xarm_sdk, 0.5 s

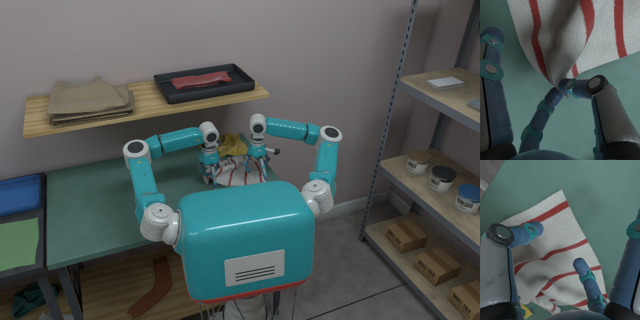R 443 -163 869, 0 0 -100, -13 99 0, 51, tips 0 -33 123, 96 0 109, 0 32 124, -93 0 112. L 467 38 857, 9 0 -100, 13 -99 1, 0, tips 0 7 120, 76 0 122, 0 -5 119, -76 0 122. Base. Camera -930 257 1858, 81 -20 -55, -24 -97 0
right.set_servo_cartesian([443.3, -162.7, 868.9, 179.9, -0.2, -172.3])
right.set_gripper_position(345)
right.move_thumb(0.0, -32.6, 123.3)
right.move_index(95.9, 0.0, 108.9)
right.move_middle(0.0, 32.0, 123.7)
right.move_ring(-92.7, 0.0, 111.6)
left.set_servo_cartesian([466.7, 38.3, 856.8, 179.6, -5.2, 7.7])
left.set_gripper_position(0)
left.move_thumb(0.0, 7.4, 119.9)
left.move_index(75.8, 0.0, 122.0)
left.move_middle(0.0, -5.4, 118.7)
left.move_ring(-75.7, 0.0, 122.0)
base.move(0.0, 0.0, 0.0)

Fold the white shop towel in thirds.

right.set_servo_cartesian([443.8, -152.2, 865.0, 179.9, -0.1, -172.3])
right.set_gripper_position(346)
right.move_thumb(0.0, -32.7, 123.3)
right.move_index(95.8, 0.0, 109.2)
right.move_middle(0.0, 31.7, 123.6)
right.move_ring(-95.3, 0.0, 108.9)
left.set_servo_cartesian([465.8, 82.5, 863.1, 179.7, -5.1, 7.7])
left.move_thumb(0.0, -1.6, 114.1)
left.move_index(75.5, 0.0, 122.1)
left.move_middle(0.0, 8.8, 109.2)
left.move_ring(-76.3, 0.0, 121.5)
